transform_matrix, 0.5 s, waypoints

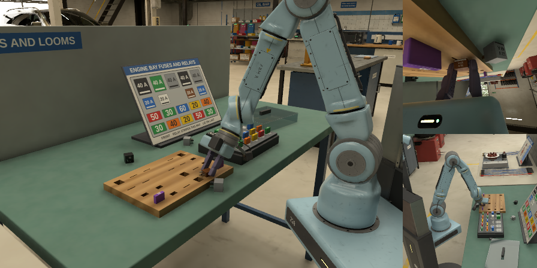R 406 -127 35, 48 23 -84, -44 90 -1, 24. Base. Camera 576 676 429, -16 -93 -33, -99 17 0
matrix: -0.754 -0.445 0.484 0.406 -0.379 0.896 0.234 -0.127 -0.537 -0.007 -0.843 0.035; gripper: 0.024
base: 0.000 0.000 0.000

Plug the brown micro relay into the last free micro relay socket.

matrix: -0.758 -0.443 0.479 0.406 -0.376 0.897 0.233 -0.128 -0.532 -0.003 -0.847 0.054; gripper: 0.012
